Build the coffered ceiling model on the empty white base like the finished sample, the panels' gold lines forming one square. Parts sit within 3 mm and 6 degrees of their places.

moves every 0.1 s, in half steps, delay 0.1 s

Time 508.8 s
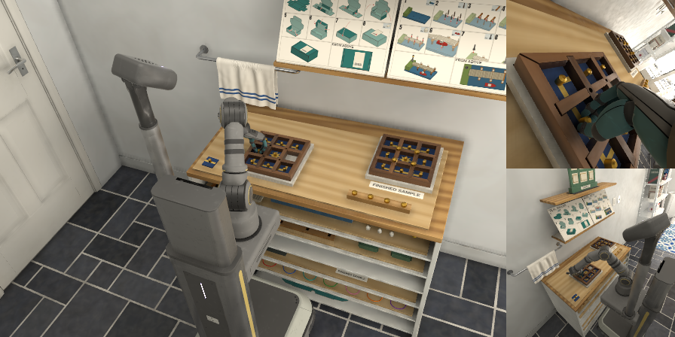C543 R469823622499600497599500486008t512529605i518550606m503548606e457731562

Rt500498500i500503500m500503500
R502496500t500497500i500503500m500504500
R502482500t500498500m500505501e507494494
R500464500t500499500m500506501
R487452499500496500500
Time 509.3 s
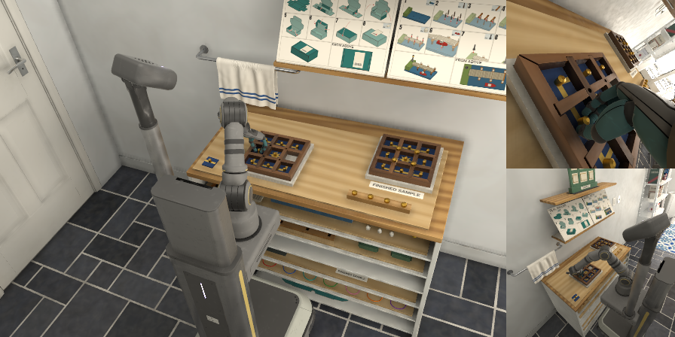C543 R469822622499600497599500486013t512526605i518553606m503549605e457731561

R467452497500490500500t500498500i500502500m500505500
R437466494502478500500t501495500i500505500m500505500
R410484492502466502500
R389498491502456502500
R378506489502452502500t500499500
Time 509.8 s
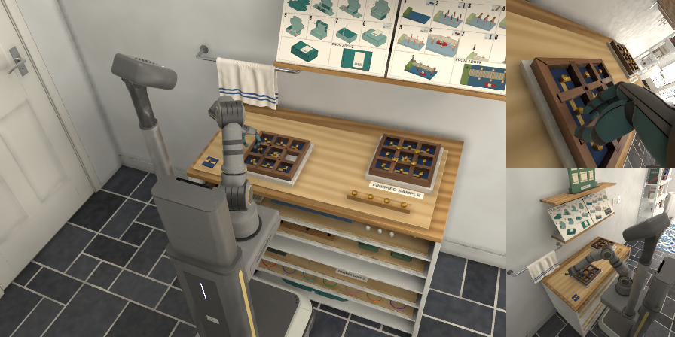C543 R459815621499600498600501498024t513521605i518558606m503558606e455727557

R372508488500452500500m501500500
R370508489502452500500
R370508487502452500500i500499500
R374508488502452502500
R391508488502454502500
